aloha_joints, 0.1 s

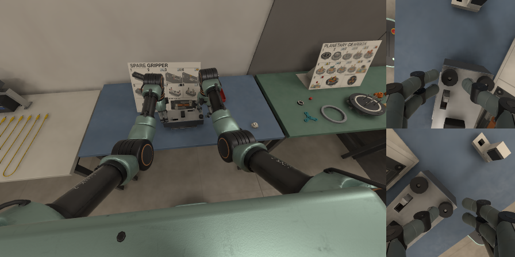R joints 43 -13 58 -9 -101 137, 622 -118 919, 1 1 -100, -64 -77 -1, 31, tips 0 -25 145, 12 24 146, -12 24 146. L joints 43 -14 55 -10 -99 -163, 620 107 911, 0 0 -100, 99 15 0, 31, tips 0 25 145, 12 -24 146, -12 -24 146. Torso joints 781. Base. Camera 125 -7 1530, 54 -5 -84, -10 -100 0
[0.754, -0.250, 0.966, -0.182, -1.731, -2.843, 0.25, 0.000, 0.025, 0.145, 0.012, -0.024, 0.146, -0.012, -0.024, 0.146, 0.749, -0.231, 1.006, -0.166, -1.755, 2.397, 0.25, 0.000, -0.025, 0.145, 0.012, 0.024, 0.146, -0.012, 0.024, 0.146, 0.781, 0.000, 0.000, 0.000]

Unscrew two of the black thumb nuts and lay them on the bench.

[0.751, -0.248, 0.946, -0.181, -1.708, -2.940, 0.25, 0.000, 0.024, 0.145, 0.012, -0.023, 0.146, -0.012, -0.024, 0.146, 0.750, -0.252, 0.981, -0.181, -1.733, 2.731, 0.25, 0.000, -0.025, 0.146, 0.012, 0.023, 0.146, -0.012, 0.023, 0.146, 0.781, 0.000, 0.000, 0.000]
